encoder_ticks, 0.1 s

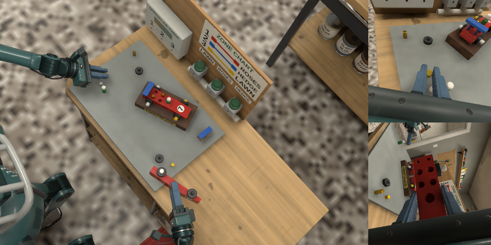R joints 25 31 -9 95 -67 65 -152, 514 -142 172, 28 96 0, 1 -1 100, 44. L joints 34 86 -54 119 -140 26 45, 496 351 65, 79 -21 -58, -26 -97 -1, 12. Torso joints 341. Base. Camera 299 -289 1420, 26 24 -94, 88 -46 12
2330,2401,1947,3134,1290,2788,318,44,2432,3025,1436,3399,455,2342,2555,12,341,0,0,2048

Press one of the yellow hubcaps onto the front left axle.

2330,2401,1947,3134,1290,2788,318,34,2473,2943,1462,3433,467,2459,2529,0,341,0,0,2048
